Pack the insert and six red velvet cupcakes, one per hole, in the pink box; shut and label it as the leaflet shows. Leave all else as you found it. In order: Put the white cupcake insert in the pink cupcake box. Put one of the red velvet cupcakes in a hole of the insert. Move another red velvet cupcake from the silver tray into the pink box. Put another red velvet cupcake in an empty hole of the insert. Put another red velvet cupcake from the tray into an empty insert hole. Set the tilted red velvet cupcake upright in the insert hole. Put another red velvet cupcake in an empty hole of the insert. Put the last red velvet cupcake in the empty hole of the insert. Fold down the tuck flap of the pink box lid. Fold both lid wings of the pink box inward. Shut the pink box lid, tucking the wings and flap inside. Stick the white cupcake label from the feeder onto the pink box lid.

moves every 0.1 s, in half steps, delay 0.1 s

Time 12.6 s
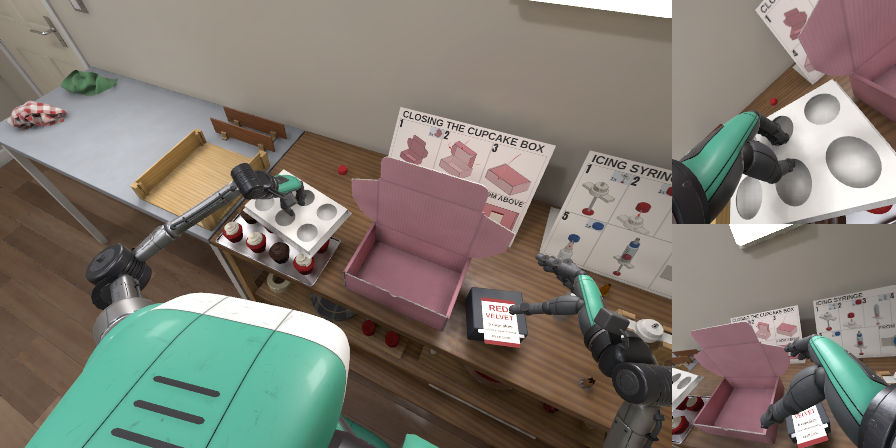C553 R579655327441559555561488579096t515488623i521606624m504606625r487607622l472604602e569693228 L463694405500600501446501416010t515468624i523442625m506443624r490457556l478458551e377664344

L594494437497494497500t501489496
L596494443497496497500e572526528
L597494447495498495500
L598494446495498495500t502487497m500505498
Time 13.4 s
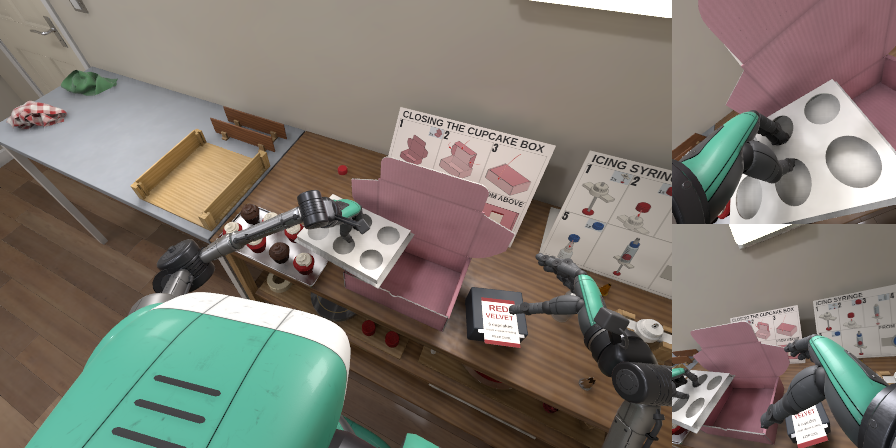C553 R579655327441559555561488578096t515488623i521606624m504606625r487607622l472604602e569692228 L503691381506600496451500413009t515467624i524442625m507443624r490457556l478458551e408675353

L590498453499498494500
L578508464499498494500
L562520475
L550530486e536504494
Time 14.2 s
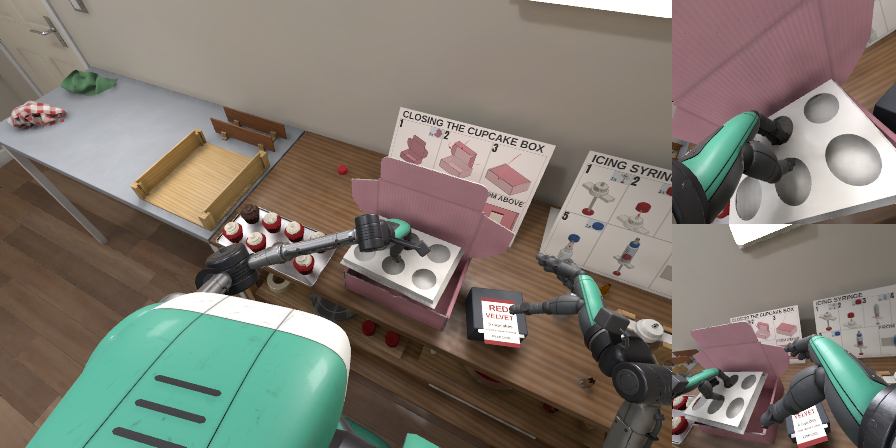C553 R579655327441559555561488578096t515488623i521606624m504606625r487607622l472604602e569692228 L530696369510599494453500412009t515467624i523442625m506443624r490457556l478458551e432677352

L500500500
hold
hold
L514506497493492497500
L528514496487484495500
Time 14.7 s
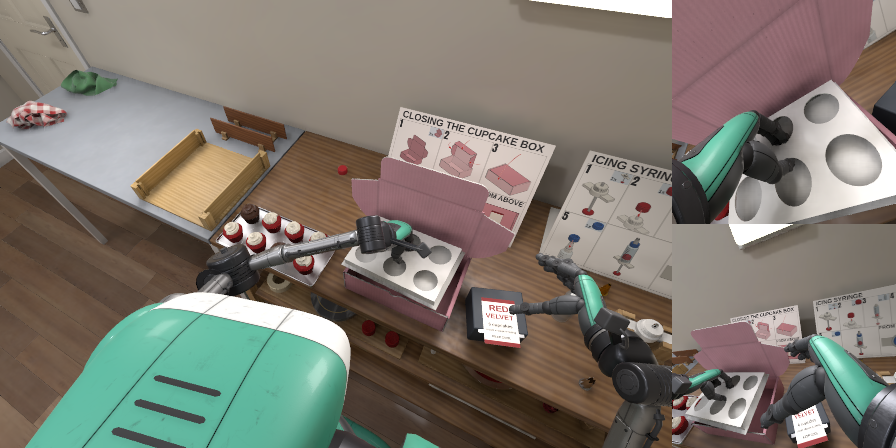C553 R579655327441559555561488578096t515488623i521606624m504606625r487607622l472604602e569692228 L530697369511599494453500412009t515467624i523443625m506443624r490457556l478458551e432678352

L527522502487486495500
L514524509
L502526510
L496528507
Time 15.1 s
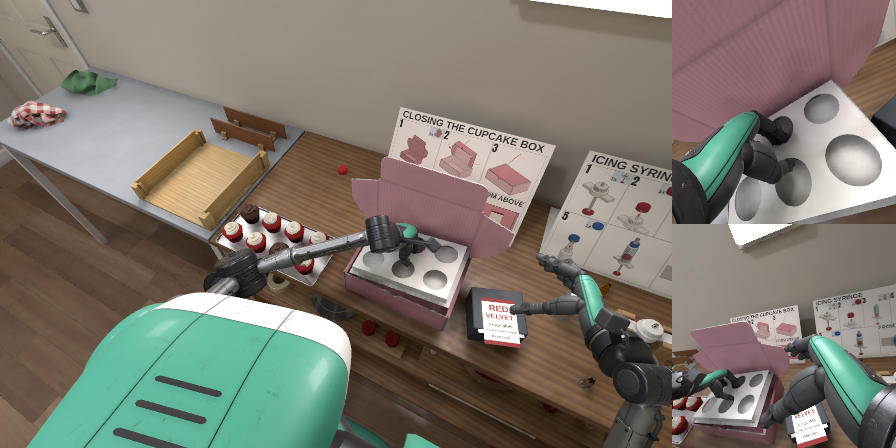C553 R579655327441559555561488578096t515488623i521606624m504606625r487607622l472604602e569692228 L535701369514598488460494409009t515467623i523443625m506443624r490457556l478458551e436679350

L493530506
L495530503
L496532501
L498536500
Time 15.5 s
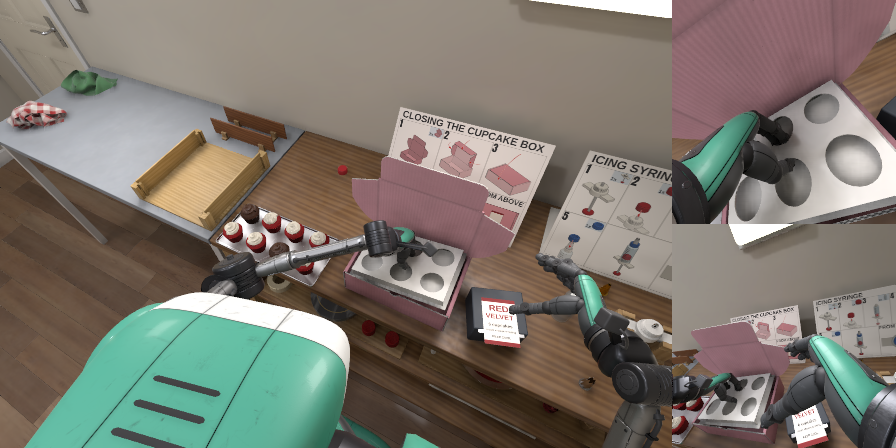C553 R579655327441559555561488579096t515488623i521606624m504606625r487607622l472604602e569692228 L534707370514598488460495409009t515467624i523443625m506443623r490457556l478458551e434682349

L500542498503500505500i500503500
L501548498507498513500
L505550495508498515500
L505546497507500513500e516500496
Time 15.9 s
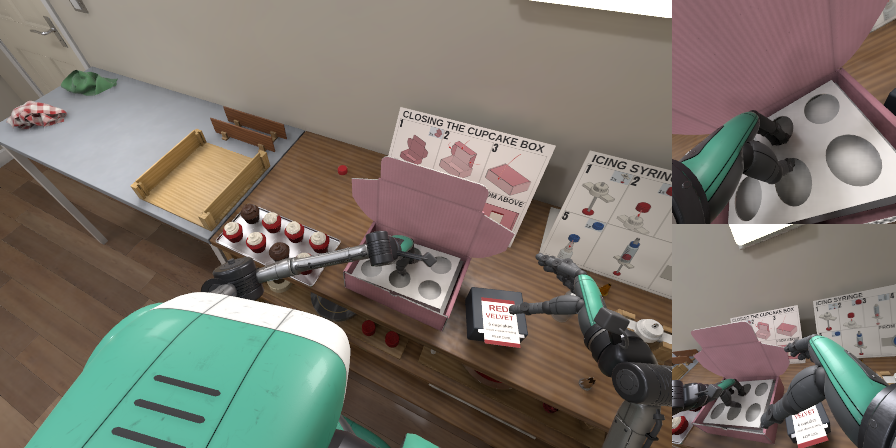C553 R579655327441559555561488578096t515488623i521606624m504606625r487607622l472604602e569692228 L534716370510599490460495408009t515467624i523443625m506443624r490457556l478458551e435684347

L501540498
L500532498503500503500
L500524498
L500516500t501491497i500502499
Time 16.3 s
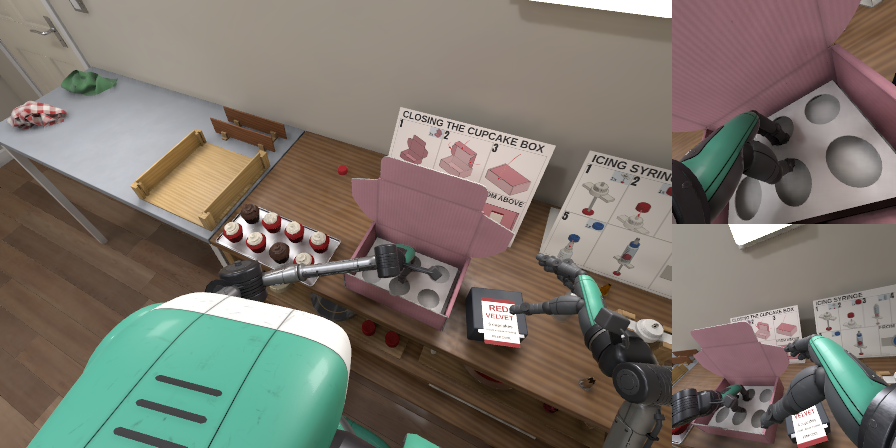C553 R579655327441559555561488578096t515488623i521606624m504606625r487607622l472604602e569693228 L534724370504600493460496408009t515467624i523443625m506443624r490457556l478458551e437685346

Lt500497499i500501500m500501499
Lt500501500i500499500m500499500
Lt500501500i500498500m500498500
Lt500501500i500497500m500498500
Lt500502500i500496501m500497500
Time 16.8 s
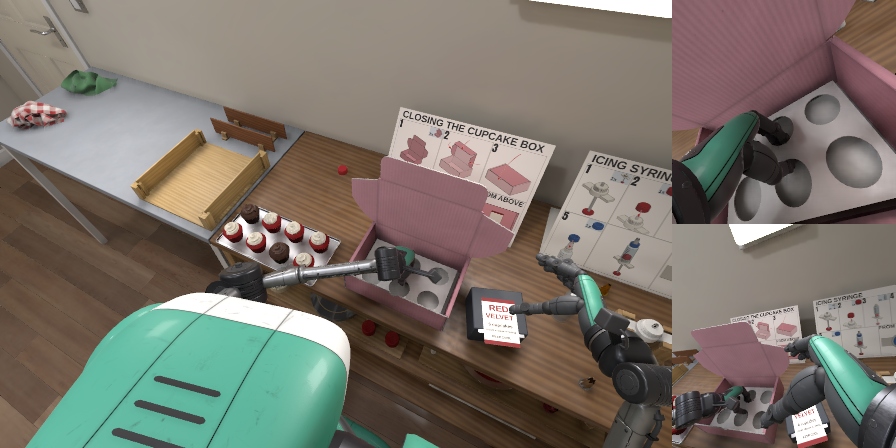C553 R579655327441559555561488578096t515488623i521606624m504606625r487607622l472604602e569693228 L534726370504600494461496408012t515469624i523443624m506442623r490457556l478458551e437685345

L500502498t500506500i500490501m500492501r500501501l500501501
Lt500511500i501481501m500484501r500500503
Lt500515500i501476500m500477501r500501504l501502505
Lt500510501i501475500m500477501r500503504l501501504
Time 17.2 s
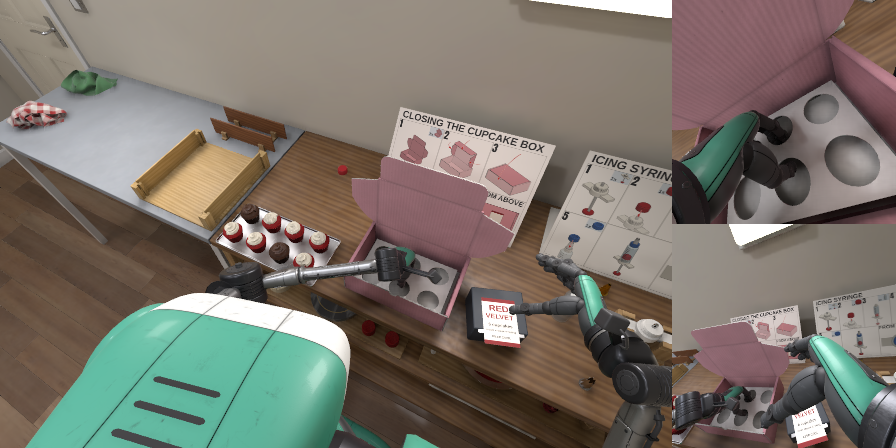C553 R579655327441559555561488578096t515488623i521606624m504606625r487607622l472604602e569693228 L535726369504600494461496408029t515477624i523433624m506432624r490458558l478459552e437685345

Li500481500m500482501r500502506
Li500488499m500487501l500501505
Li500496500r500500504
Li500506501m500493502
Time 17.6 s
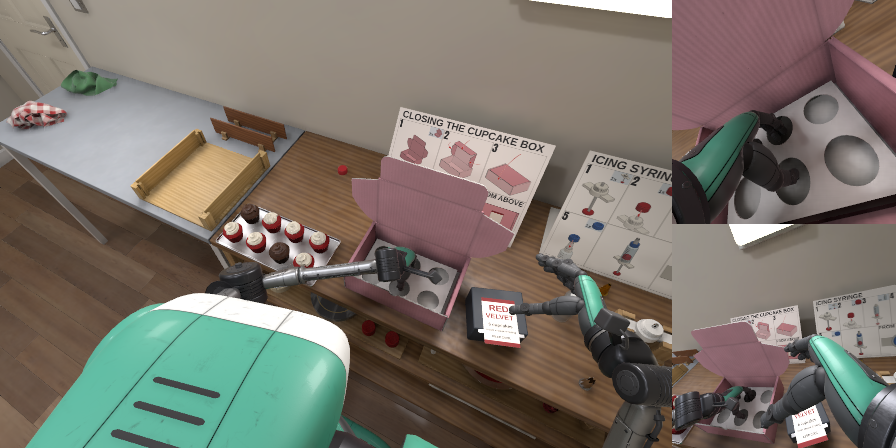C553 R579655327441559555561488578096t515488623i521606624m504606625r487607622l472604602e569693228 L535726369504600494461497408056t514485625i523410624m506417623r490460564l479461557e437685345

Li500511501m500495502r500500502
Li500510501m500497503r500500501
Lm501498503
Li500503500m501499503
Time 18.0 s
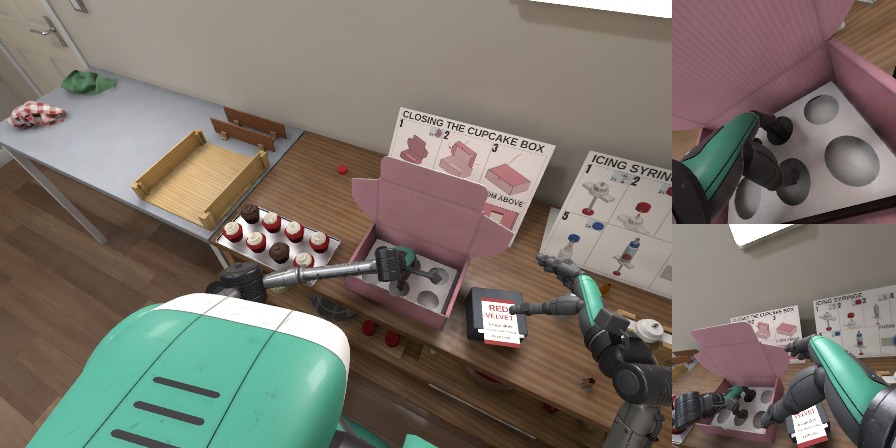C553 R579655327441559555561488578096t515488623i521606624m504606625r487607622l472604602e569693228 L535726370504600495461497408052t514485625i524419625m506416624r490460566l478461559e437685345

R502502501500500498500t500502501i500498501m500497500r500497500l500498501 L498504500i500501500m501500502
R513506505497500486500t500508501i500492501m500492500r500492500l500494503 L498482500m500500502
R525512509496498474500t500511501i500489501m500488500r500488500l500492504 L500454500m500501501
R531516509494498466500t500512501i500487500m500488500r500488500 L500426500m500504500
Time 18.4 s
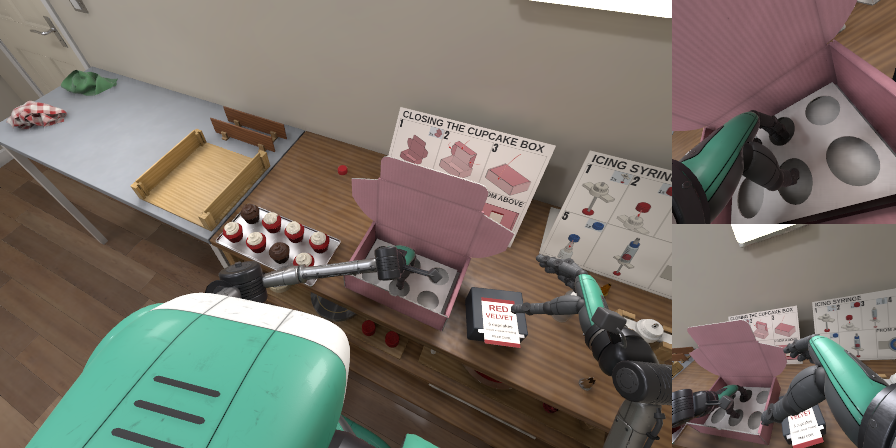C553 R580656327443562555560486579096t515491624i521603625m504603625r488603622l472602604e569692227 L534725370504600495461497408051t514485625i523421625m507416627r490460566l478461560e437685346

R531518509494498464500t500512500i500489500m500488500r500488500l500496502 L499412496m500504499
R531516509493498463500t500512500i500488500m500488500r500488500l501493503 L499400494m500504499e513464520
R531516509495498462500t500512500i500488500m500488500r500488500l501489503 L493396496500504500500t501503500i500497500m500499499e511460522
R531518509496498464500t500512500i500488500m500488500r500488500l500484502 L473408506502512501500t501509500i500492500m500492499e485466524
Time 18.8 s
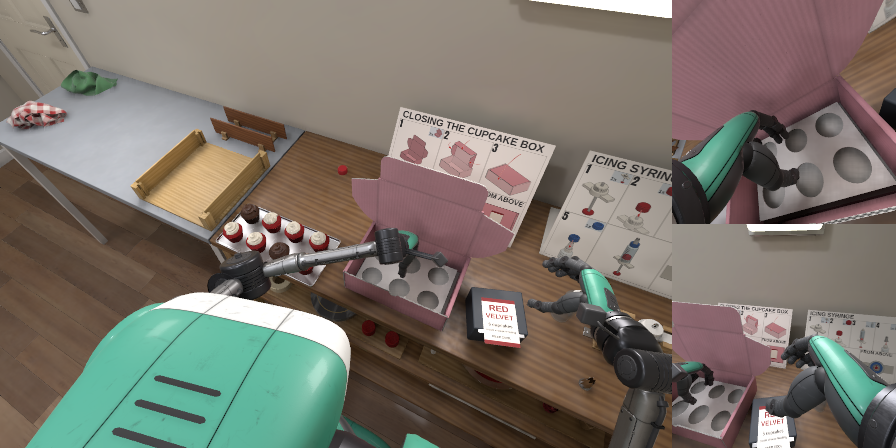C553 R588660329462578550553474581063t515508624i521585626m504586625r488586622l472593608e573688226 L534705369504600494461496408048t514485625i524421625m507421626r490460566l478461560e439680349

R531520509494500464500t500511500i500488500m500488500r500488500l500487501 L447430518505520503500t500514499i500487500m500487499
R529518510494500464500t500509500i500495500m500495500r500495500l500490500 L426460534507530503500
R529518512493498463500t500502500i500496500m500495500r500495500l500496500 L411488543507536503500t500507500
R529520512493498463500t500502500i500498500l500496500 L404504547507538503500
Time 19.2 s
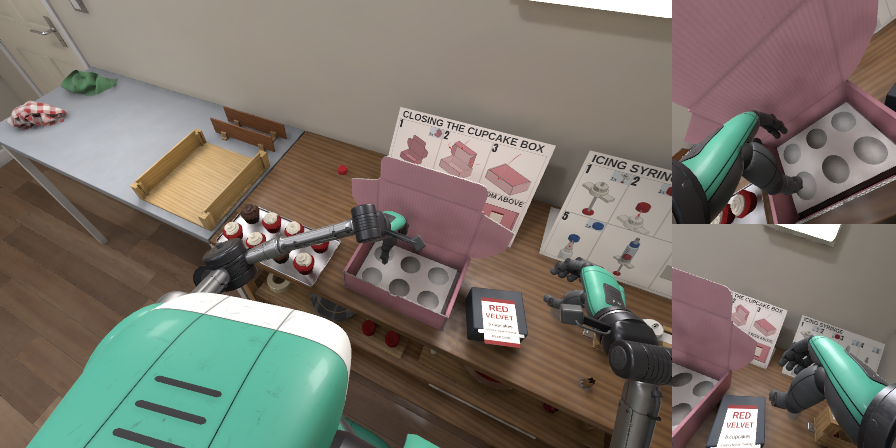C553 R595665331482587547544465583039t515520625i521573625m504574625r488574622l473577610e575685225 L523693374502600498446499416074t515497624i524409625m507409625r490460566l478461560e430675354

R529518510496498464500t500502500i500497500m500498500 L404504547509538502500
R528520508496498466500t501512498i500493499m500497499 L406504546509538502500e386482494
R528518508494500466500t500502500i500499500m500499500 L408502546509538502500
R520514506496500474500i500501500 L406502546509538502500
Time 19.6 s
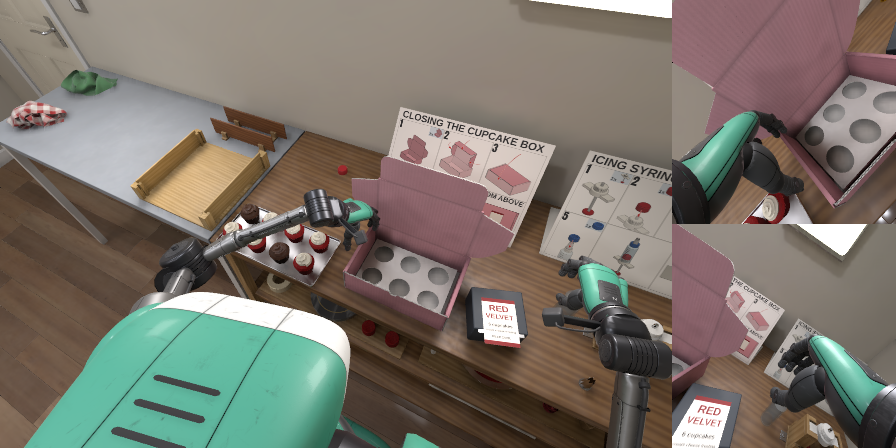C553 R602669333504590543533458585029t516526624i521568625m504571625r488572622l472574610e576683223 L503694384500600504425503433076t515499625i524408625m507408625r490460566l478461560e407674354

R511508504498500484500 L406504544509540502500
R505504503i500502500 L406506544509538502500
L411512543509536502500
L430528535507528503500
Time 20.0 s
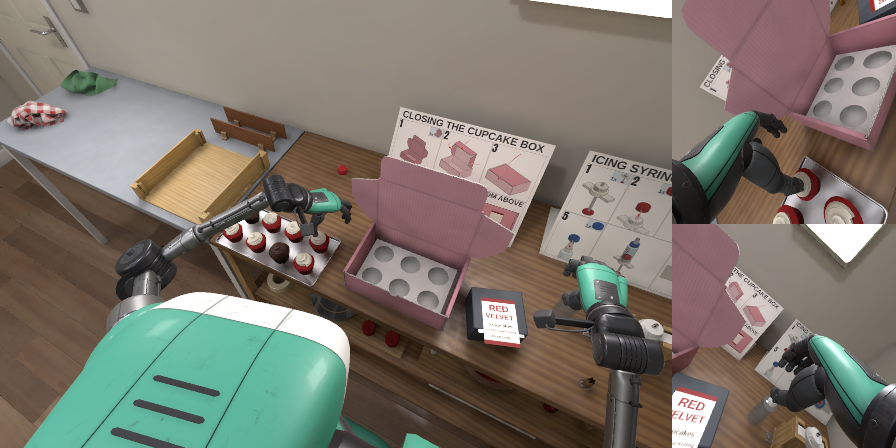C553 R605671334514590542528456585034t515523625i521571625m504571625r488572622l472574610e576682223 L484695394500599510410505456076t515499625i524408625m507408625r490460566l478461560e387668349

L452540525504520501500
L476540514502510501500
L493530506
L500518500
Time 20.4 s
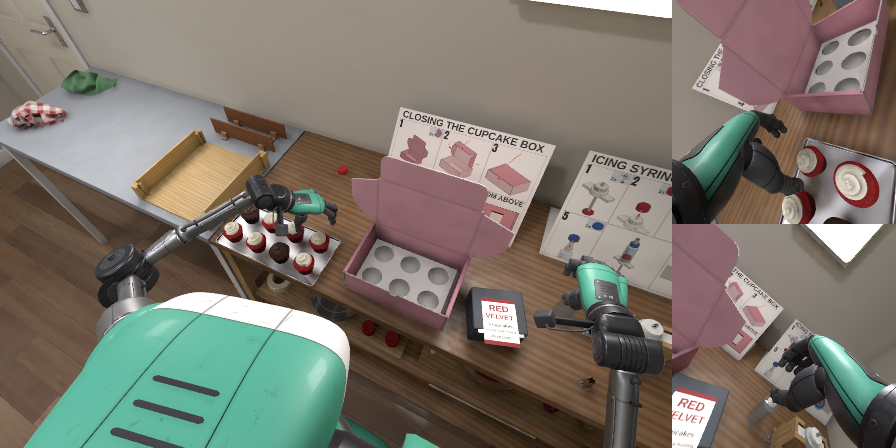C553 R605671334514590542528456585034t515523625i521571625m504571625r488572622l472574610e576682223 L475702398501599513406505468076t515499625i524408625m507408625r490460566l478461560e379666345

hold
hold
hold
L500518498
L498538499
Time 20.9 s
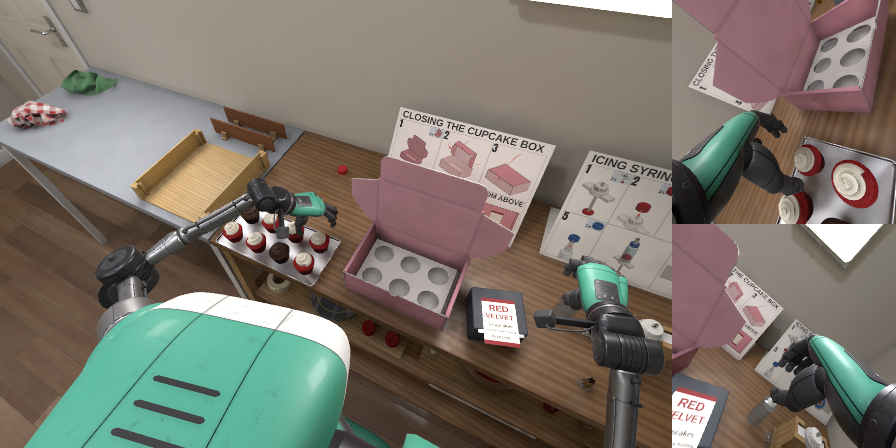C553 R605671334514590542528456585034t515523625i521571625m504571625r488572622l472574610e576682223 L475704398501599513405505468076t515499625i524408625m507408625r490460566l478461560e379666344

L498552499
L498554500
L498554500
L498548500t500499500i500503500m500503501
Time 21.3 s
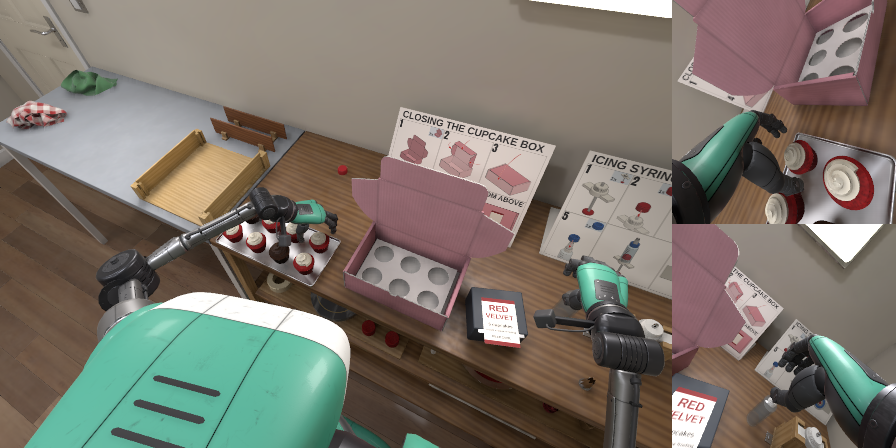C553 R605671334514590542528456585034t515523625i521571625m504571625r488572622l472574610e576682223 L475713398501599513405505468076t515499625i524408625m507408625r490460566l478461560e379669343

L498534500t500493500i500508500m500509501
L498520499t500490500i500512500m500512500
Lt500490500i500512500m500512500
Lt500490500i500510500m500497500
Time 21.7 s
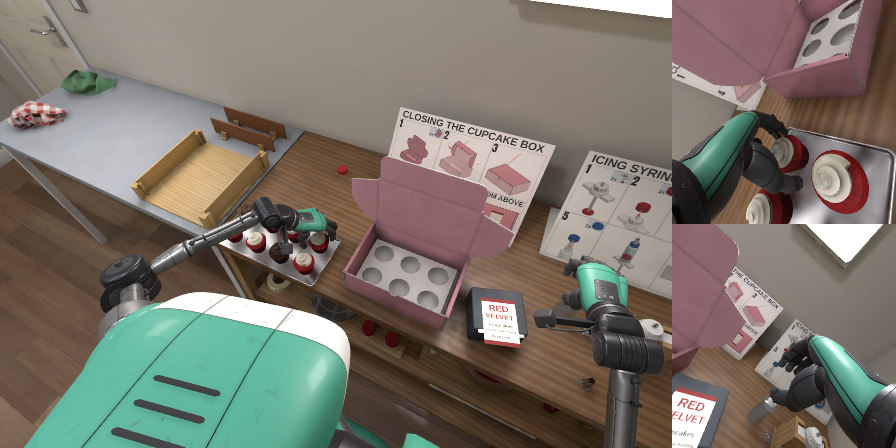C553 R605671334514590542528456585034t515523625i521571625m504571625r488572622l472574610e576682223 L474721398501599513405505468063t515494625i524415625m507416626r490460566l478461560e379671342

Lt500503500i500505500m500494500
Lt500499500i500501500m500503499
Lt501496500i500502500m500508499r500500497l501499498
L500500500
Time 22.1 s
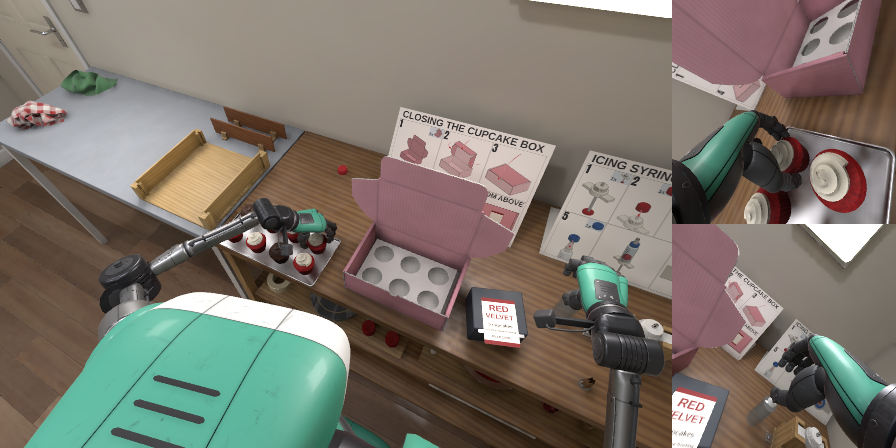C553 R605671334514590542528456585034t515523625i521571625m504571625r488572622l472574610e576682223 L474721398501599513405505468059t515492625i524422626m507415625r490460566l478461560e379671342

L500496500t500494500r500500497l501500497
L502472500i500502500r500500497l500500498e497486507
L502442500m500503500r500500497l500500498
L504414499i499503500l500499498
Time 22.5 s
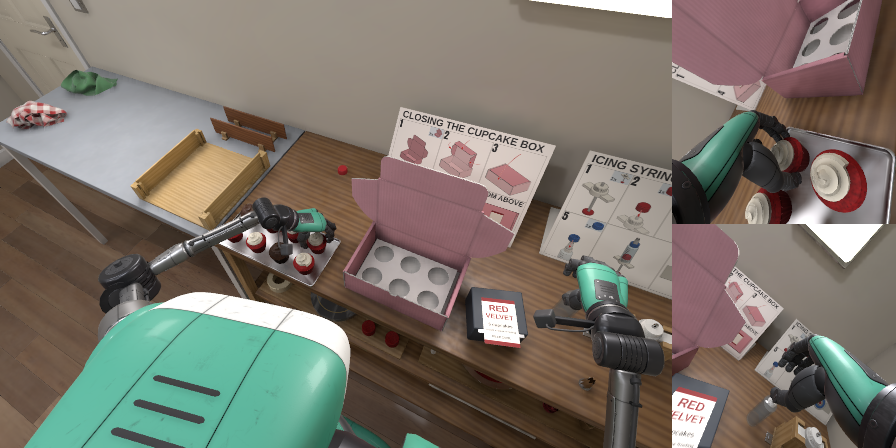C553 R605671334514590542528456585034t515523625i521571625m504571625r488572622l472574610e576682223 L474719398501599513405505468054t515490625i524422626m507420625r490460563l479461557e379670342

L511398495t500495499m500504499r500499498l500499498
L534402486
L558420476
L585454466
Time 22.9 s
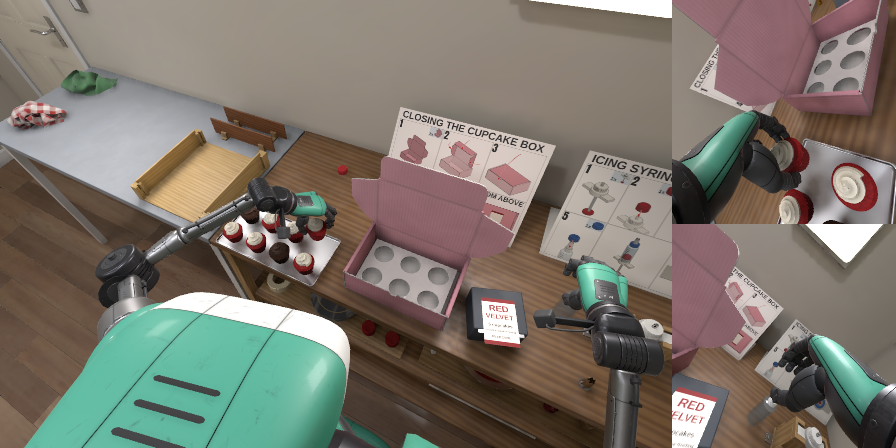C553 R605670334514590542528456585034t515523625i521571625m504571625r488572622l472574610e577682223 L477701397501599513406505468053t515490624i523423626m507422625r490459560l478460554e380666345

L600480461
L606494459
L604498460t500493500i500504499m500504500r500499499l500500499
L603500458
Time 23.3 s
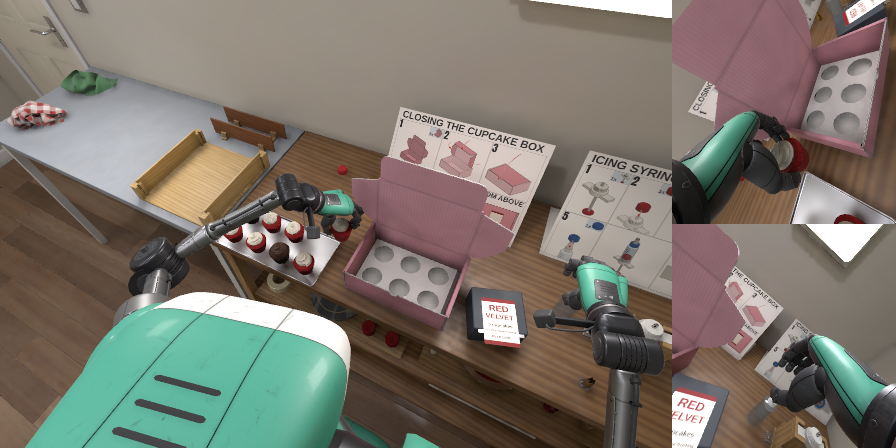C553 R605671334514590542528456585034t515523625i521571625m504571625r488572622l472574610e577682223 L494694391501599513405505468052t515490624i523423626m507422625r490459560l478460554e395670352

L605498455
L605498457
L605498457
L605498457500500498500
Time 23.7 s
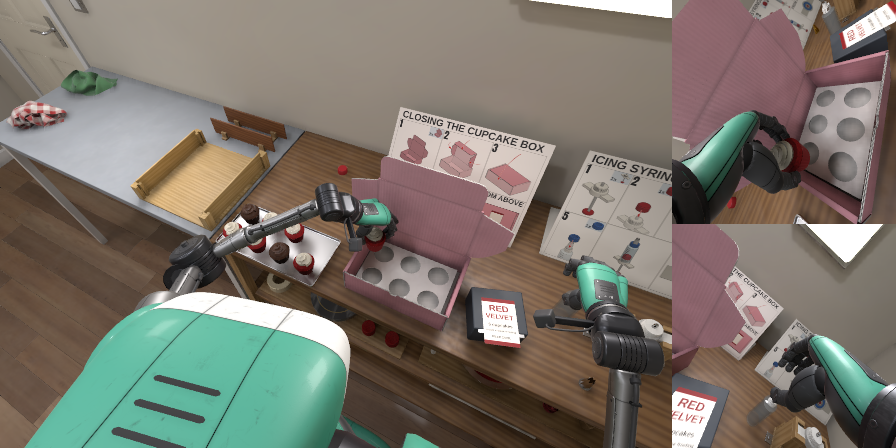C553 R605671334514590542528456585034t515523625i521571625m504571625r488572622l472574610e577682223 L518694381500599513405505468050t515489624i523424625m507423625r490458559l478460553e415673355

L603498458e594490497
L603500458
L602500460
L590510465500500500500
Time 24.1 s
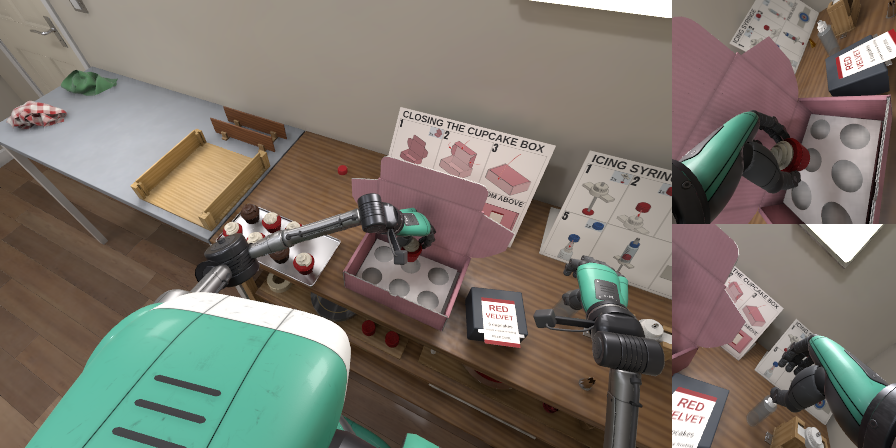C553 R605671334514590542528456585034t515523625i521571625m504571625r488572622l472574610e577682223 L540694372501599513405505468050t515488624i523425625m507423625r490458559l478460553e435672354

L572520473
L542528486
L516528498
L500520502
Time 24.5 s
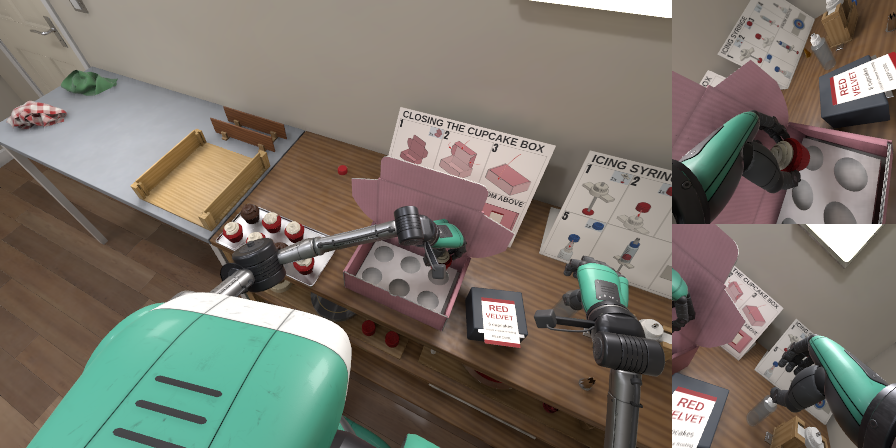C553 R605671334514590542529456585034t515523625i521571625m504571625r488572622l472574610e577682223 L554697366500599513405504468049t515488624i523425625m507423625r490458559l478460553e449671350

hold
hold
hold
L509512510
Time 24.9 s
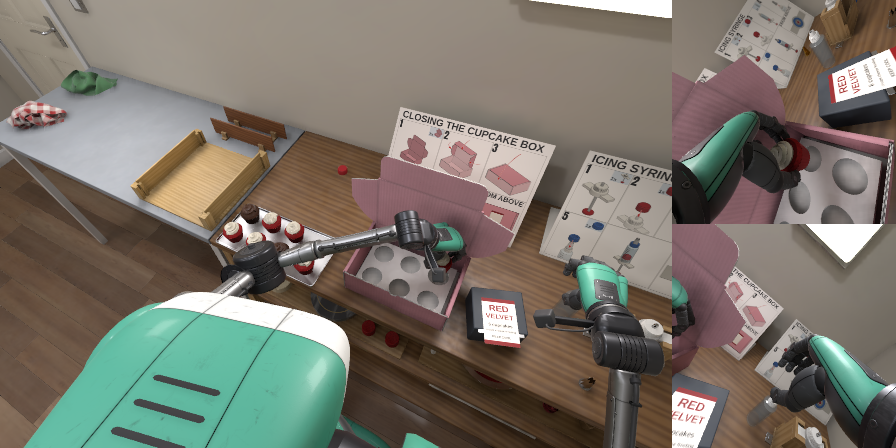C553 R605671334514590542528456585034t515523625i521571625m504571625r488572622l472574610e576682223 L555700366501599513405505468049t515488624i523425625m507423625r490458559l478460553e449672349

L512530518
L509552514
L503564505
L500560500
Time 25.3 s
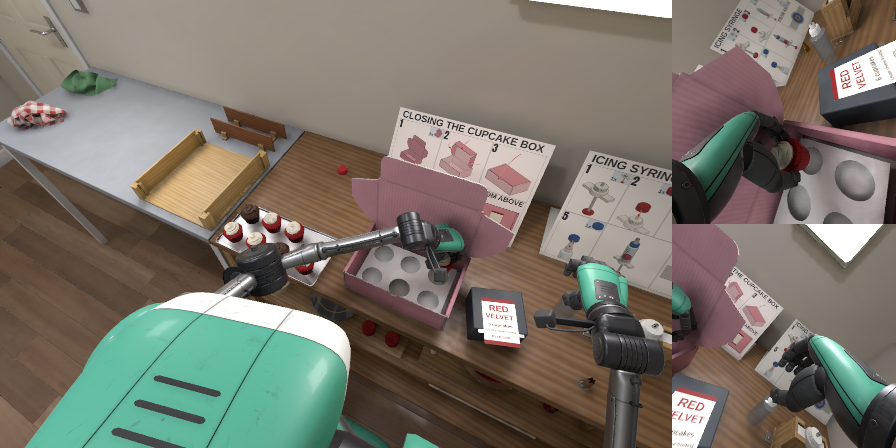C553 R605671334514590542528456585034t515523625i521571625m504571625r488572622l472574610e576682223 L557706369501599513405505468049t515488624i523425625m507423625r490458559l478460553e450673348

L500546500
L500538500
L500532500
L500526500
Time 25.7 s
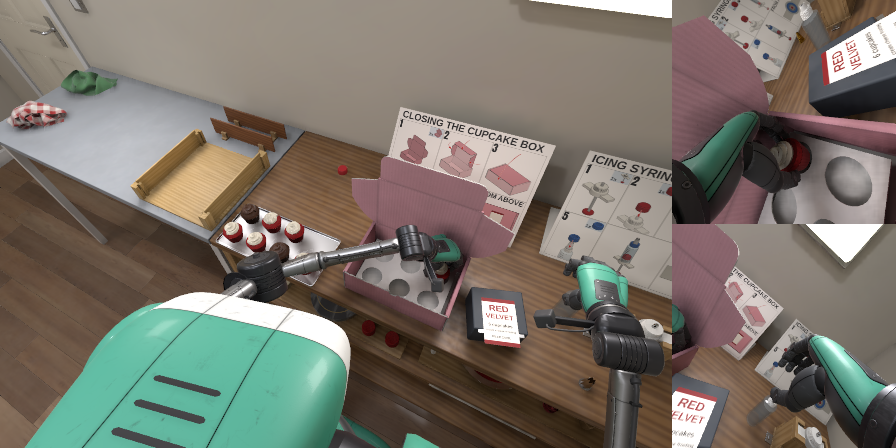C553 R605671334514590542528456585034t515523625i521571625m504571625r488572622l472574610e576682223 L557715369501599513405505468049t515488624i523425625m507423625r490458559l478460553e449677346

L500518500t500496500i500502500
Lt500499500i500501500m500501500
L498502500t500501500i500499500m500499500
Lt500501500i500498500m500498500
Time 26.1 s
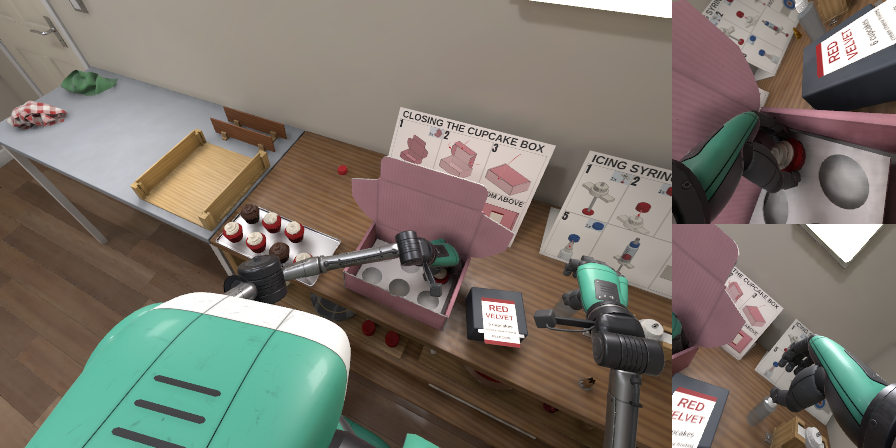C553 R605671334514590542528456585034t515523625i521571625m504571625r488572622l472574610e576682223 L557720369501599513405505468049t515488624i523425625m507423625r490458559l478460553e449678345

Lt500502500i500497500m500497500
Lt500503500i500497500m500497500
Lt500505500i500493500m500493500r500500501l500500501
Lt500503500i500493500m500492500r500500502l500500503
Lt500501500m499492500
Lt500499500r500500502l500500503
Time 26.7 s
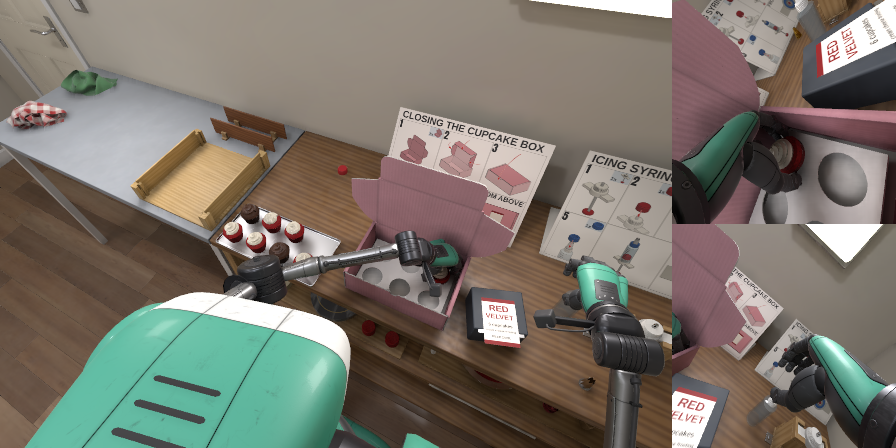C553 R605671334514590542528456585034t515523625i521571625m504571625r488572622l472574610e576682223 L557721369501599513405505468061t515493624i524417625m507416625r490458560l478460554e449679345

Lr500500502
Ll500500502
Lr500500502
Lm500500499
Lm500501499r500500502
L500496498l501501501
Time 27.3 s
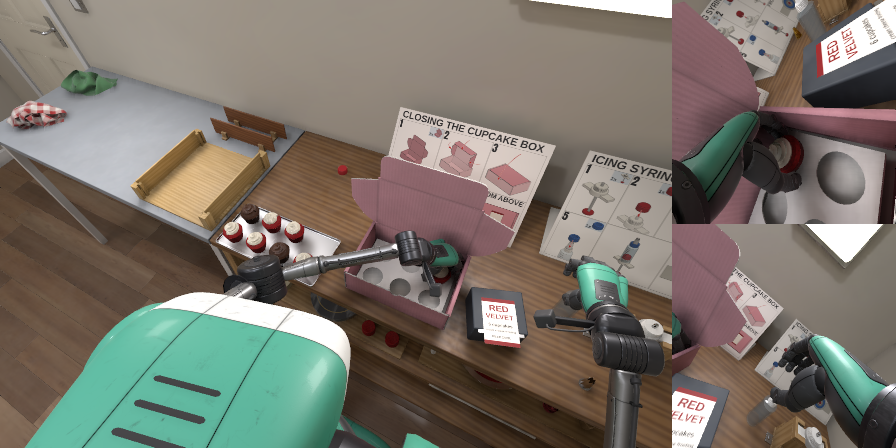C553 R605671334514590542528456585034t515523625i521571625m504571625r488572622l472574610e576682223 L557721369501599513405505468064t515492624i524415625m506412625r490458563l478460558e449679345

L497474497m500501500e496488511
L495446495m500501501r500501501
L490422492l500500501
L483412490t500503500i500497500m500498500
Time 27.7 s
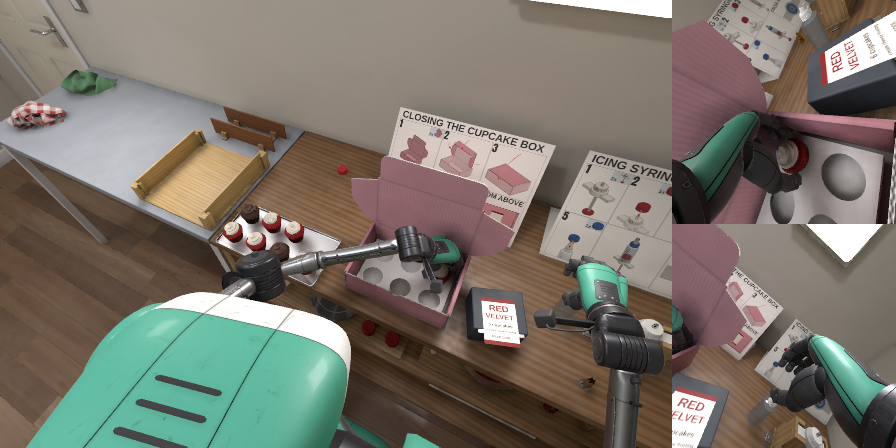C553 R605671334513590542528456585034t515523625i521571625m504571625r488572622l472574610e577682223 L556714368501599513405505468063t515492624i524415625m506414625r490459565l479461559e449677347

L458420495500502500500t500507500i500493500m500494500r500501501
L431440502502502501500
L406466511503504503500
L394486514503504503500
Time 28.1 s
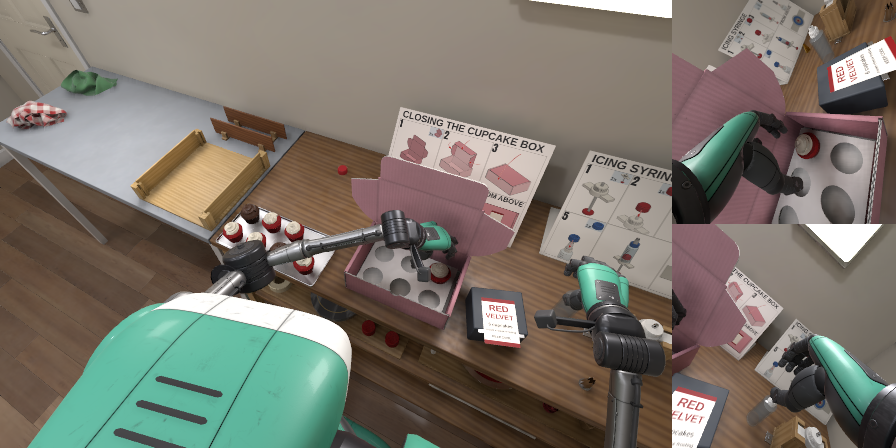C553 R605671334513590542528456585034t515523625i521571625m504571625r488572622l472574610e577682223 L546699368501599515405506469075t515498624i524409625m506408625r490460566l478460560e442674351

L389496517503504505500e399502515
L391498517503504505500e398496511
L391496517503504503500
L391498517501504504500
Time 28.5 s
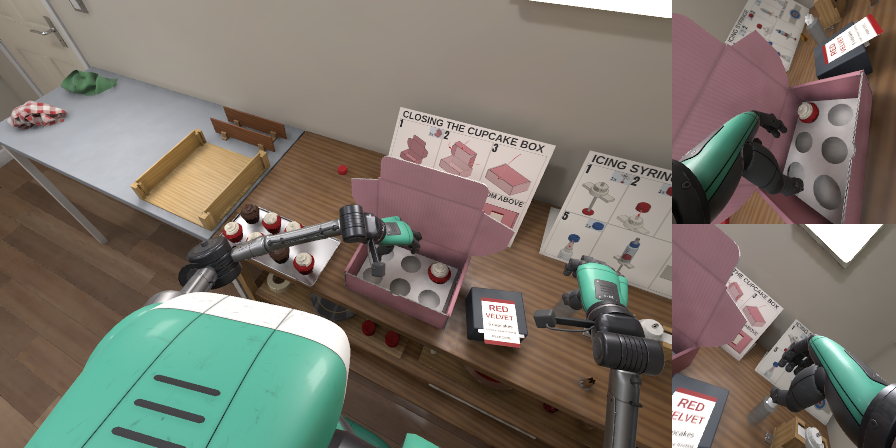C553 R605671334513590542528456585034t515523625i521571625m504571625r488572622l472574610e577682223 L524698371500598518404505472076t515499624i524408625m506408625r490460566l478460560e422674355

L389498517501504506500
L391498517503506505500
L391498517503506503500
L391496517503504503500
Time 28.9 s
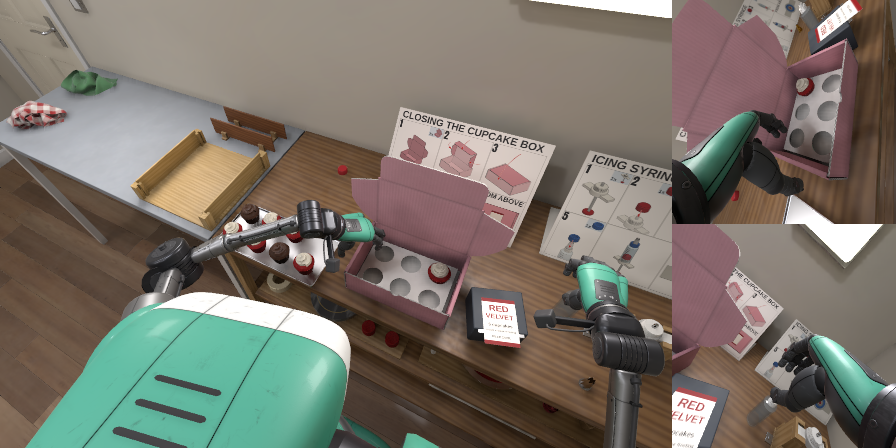C553 R605671334513590542528456585034t515523625i521571625m504571625r488572622l472574610e577682223 L502697375498598520403503475076t515499624i524408625m506408625r490460566l478460560e400672353

L389496517503504505500
L391498517503504505500
L393502517503504503500
L401506517503504503500
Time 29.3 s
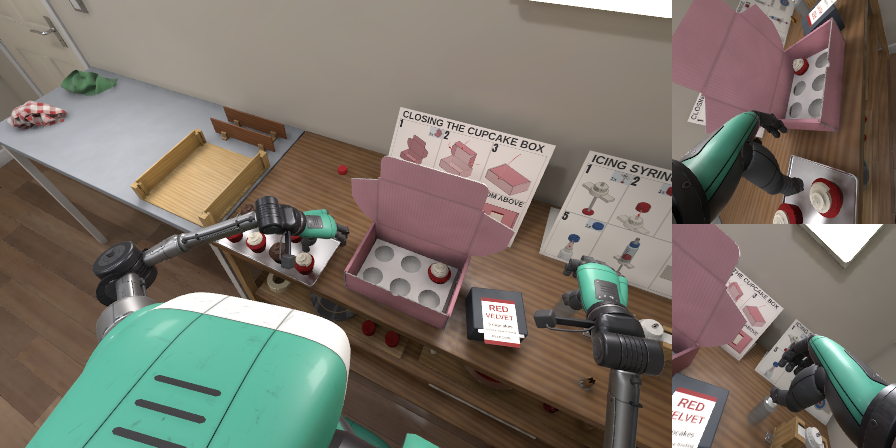C553 R605671334513590542528456585034t515523625i521571625m504571625r488572622l472574610e577682223 L479696379496597523402501478076t515499624i524408625m506408625r490460566l478460560e379664345

L423522514
L449538510500502502500
L474540504
L490528502
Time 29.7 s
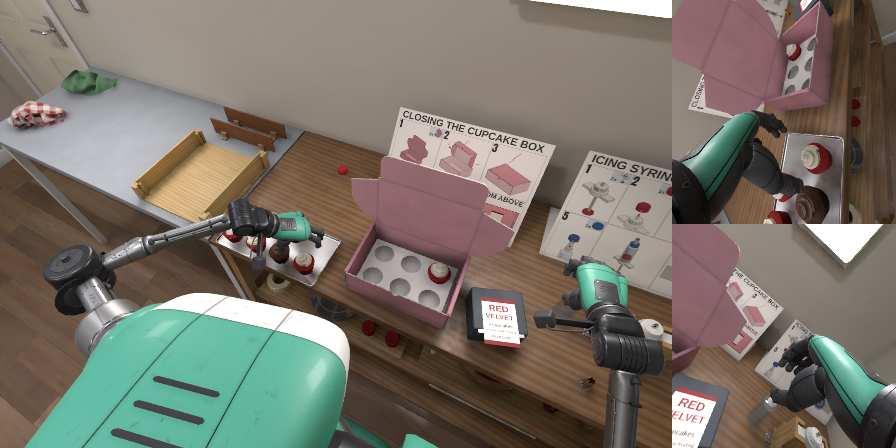C553 R605670334514590542528456585034t515523625i521571625m504571625r488572622l472574610e577682223 L465701381496597524402500480076t515499624i524408625m506408625r490460566l478460560e365653336

L500514500
hold
L500500500
hold
L500504500
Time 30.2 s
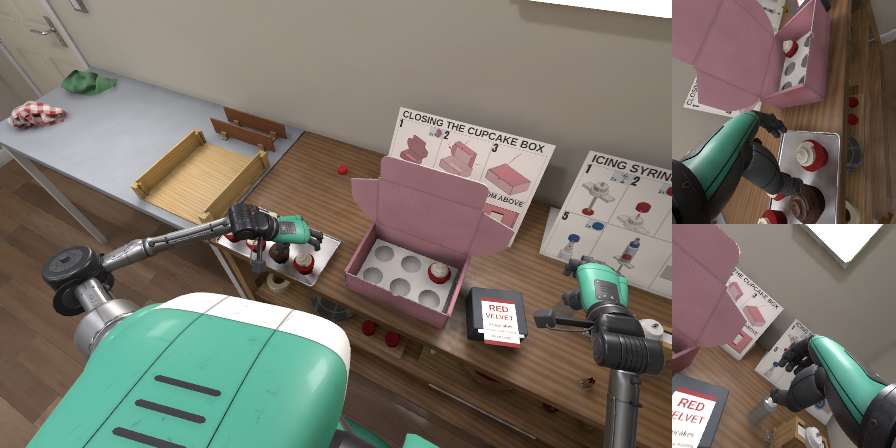C553 R605671334514590542528456585034t515523625i521571625m504571625r488572622l472574610e577682223 L464705381495597524402500480076t515499624i524408625m506408625r490460566l478460560e364653336

L499524496
L496548493
L496562493
L500564498t500497500i500503500m500503500
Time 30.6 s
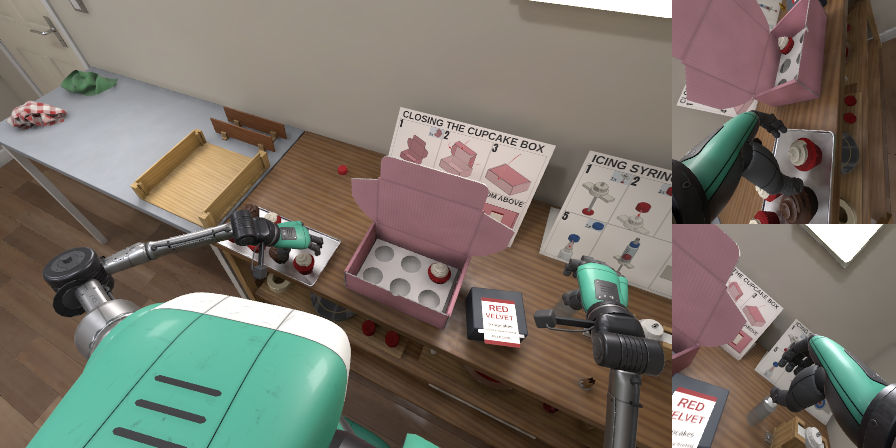C553 R605671334514590542528456585034t515523625i521571625m504571625r488572622l472574610e577682223 L464711380495597523402500480076t515499624i524408625m506408625r490460566l478460560e364654335

L500550500t500492500i500509500m500508500
L500532500t500488500i500513500m500512500
L500514498t500488500i500512500m500512500
Lt500489500i500497500m500510500
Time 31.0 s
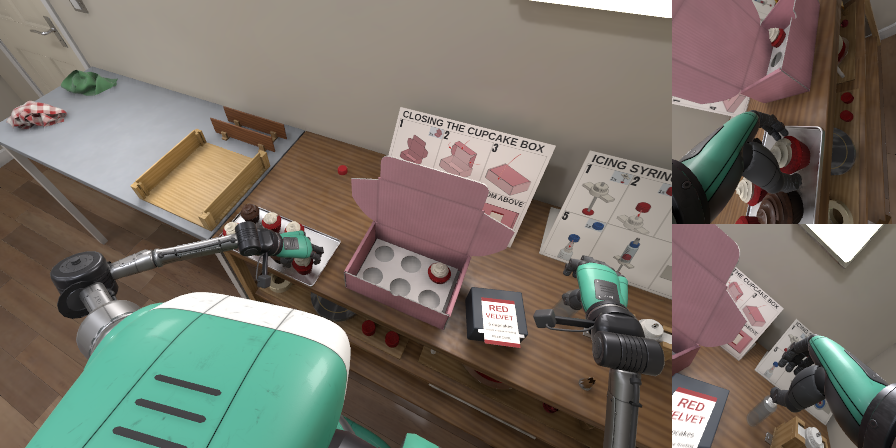C553 R605671334514590542528456585034t515523625i521571625m504571625r488572622l472574610e577682223 L464720380496597523402500480058t515490624i524418625m506417625r490460566l478460560e365657335

Lt500499500i500499500m500501500
Lt500496500i500502500m500501499r500500498l501500498
R500500500 Lm500502499r500500497
Lt500495500i500504500m500504499l501500497
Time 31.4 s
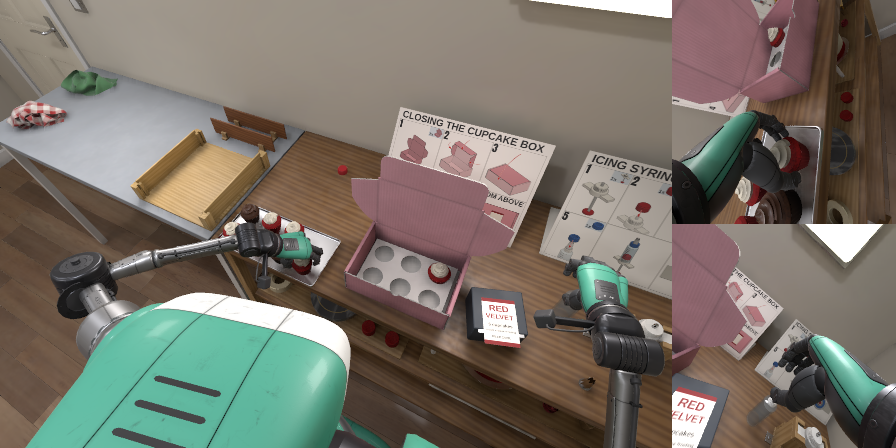C553 R605671334514590542528456585034t515523625i521571625m504571625r488572622l472574610e577682223 L464721380495597524402500480056t515489625i524419625m506417625r490460565l479460559e365657335

L500494500t500495500i500503500r500500497
L500472500r500500497l500500498
L502444500t500494500m500504500l500500498
L506414499r500499498l500500498
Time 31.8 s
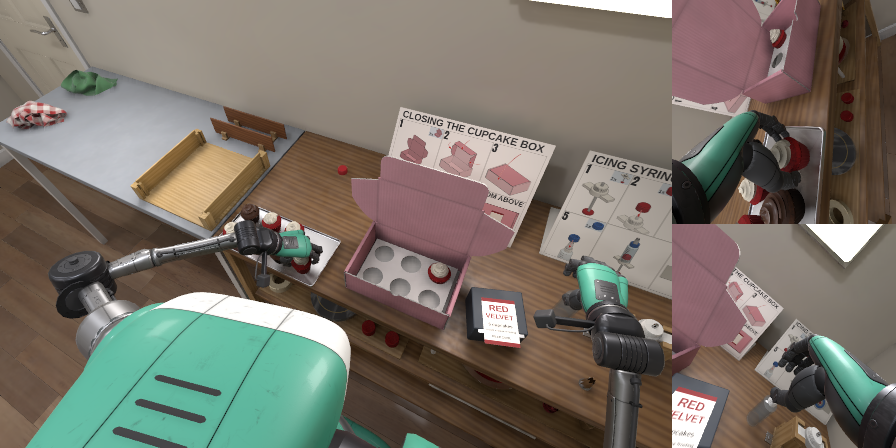C553 R605671334514590542528456585034t515523625i521571625m504571625r488572622l472574610e577682223 L464717380495597523402500480054t515489625i524421625m506418625r491460562l479460556e365656335

L512398499l500499498e502474510
L536402498
L563420498r499499499
L590452498
